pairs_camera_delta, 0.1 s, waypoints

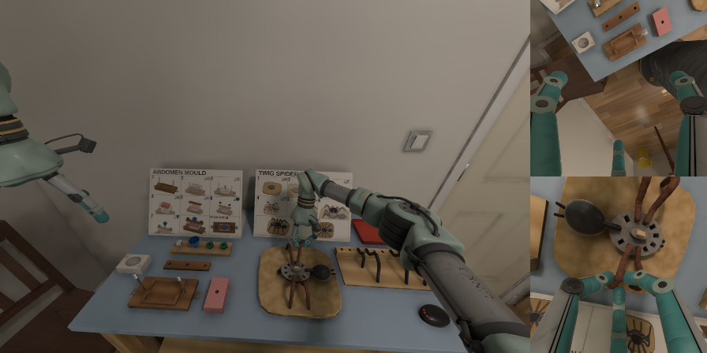R 129 244 655, -8 96 26, -96 -14 25, 15, tips 0 -16 147, 13 8 146, -12 8 146. L -395 76 338, 0 87 50, 100 1 -1, 142, tips 0 82 147, 71 -41 147, -71 -41 147. Base. Camera 630, 0 -87 -50

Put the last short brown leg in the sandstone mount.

R: position x=+0 y=+5 z=+4 grip=-15 thumb thumb_x=+0 thumb_y=+3 thumb_z=-2 index index_x=-1 index_y=-3 index_z=-1 middle middle_x=+1 middle_y=-1 middle_z=-1 | L: position x=+0 y=+0 z=+0 rotation rx=+0.1 ry=+0.0 rz=+0.1 | base forward=+0 left=+0 turn_left=+0.0
